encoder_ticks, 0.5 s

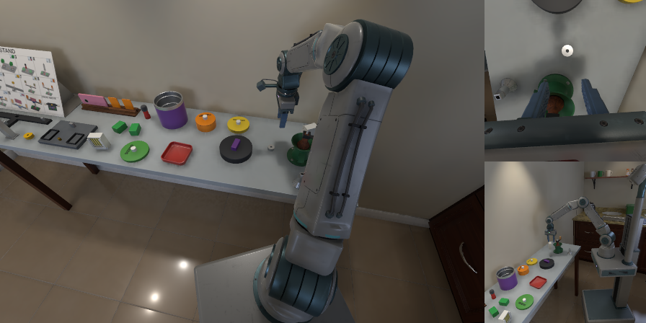R joints 37 34 26 92 -18 57 -82, 579 -180 976, 1 -2 -100, 97 -24 2, 46. Torso joints 508. Base. Head -15 51. Camera -3 131 1514, 61 -16 -78, -26 -97 0
2468,2437,2341,3091,1846,2699,1117,46,508,0,0,2048,1878,2628

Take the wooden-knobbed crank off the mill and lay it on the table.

2568,2399,2305,3126,1884,2694,1101,46,508,0,0,2048,1879,2626
